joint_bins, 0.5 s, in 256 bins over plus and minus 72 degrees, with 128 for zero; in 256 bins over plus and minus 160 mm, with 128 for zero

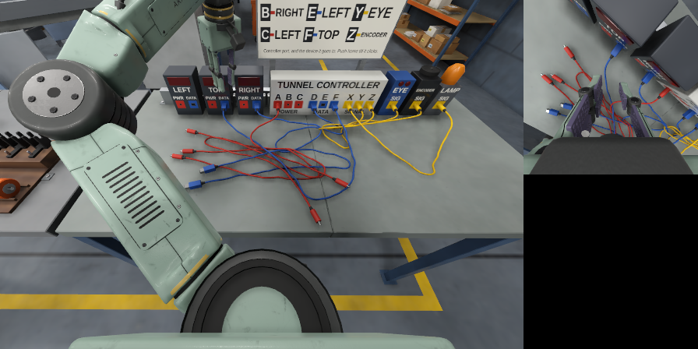R joints -52 115 75 77 -104 -106 -68, 781 105 169, 11 8 -99, 62 -79 1, 28. Torso joints 565. Base. Head 0 52. Camera 231 0 428, 62 0 -78, 0 -100 0

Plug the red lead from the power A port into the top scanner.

110 122 135 132 132 134 100 59 126 128 128 128 128 128
